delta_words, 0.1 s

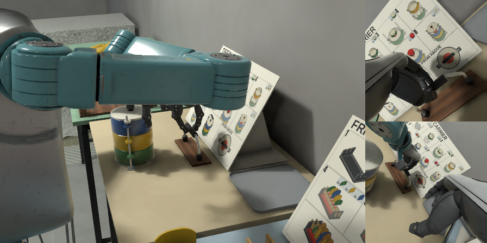R -67 411 1022, 0 100 0, 76 0 65, 44, tips 15 6 124, 15 87 125, 6 44 74. L 7 529 1227, 17 98 5, -94 17 -29, 16, tips 15 -29 124, 21 -59 126, 4 -61 125. Base. Camera 614, -1 38 92, 100 4 0

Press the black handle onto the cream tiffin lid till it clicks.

R open 1t500499500i500500500m500500500 L up 1 close 16t502483495i500507497m500506498
